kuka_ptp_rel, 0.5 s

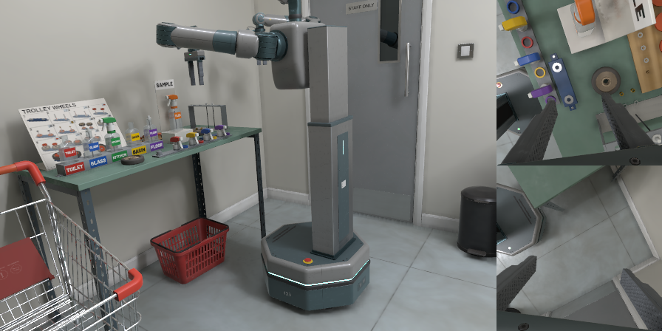R joints 123 57 -102 113 -68 97 3, 512 -329 1217, 0 0 -100, 79 -61 0, 125. L joints 103 37 -92 105 -78 94 -31, 582 178 1140, -1 1 -100, 99 -15 -1, 67. Torso joints 774. Base. Camera -933 1627 1222, 62 -74 -26, -78 -62 -8

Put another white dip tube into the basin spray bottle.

R: PTP_REL {A1 0.09, A2 0.03, A3 0.04, A4 0.05, A5 0.06, A6 0.06, A7 0.04}
L: PTP_REL {A1 -4.96, A2 -16.16, A3 -2.49, A4 -16.29, A5 -3.79, A6 -3.83, A7 11.47}
L: GRIP(43.1)
